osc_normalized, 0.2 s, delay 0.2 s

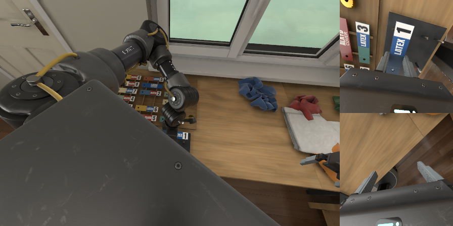R 517 -358 895, 0 0 -100, 0 -100 0, 110. L 301 194 811, 0 0 -100, -84 -55 0, 37. Head 40 60. Camera 101 42 1459, 38 32 -87, 64 -77 0

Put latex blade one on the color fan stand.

[0.000, 0.001, 0.000, 0.000, 0.000, 0.000, -1.00, 0.003, -0.002, -0.067, 0.000, 0.000, 0.000, 0.49, 0.000, 0.000]
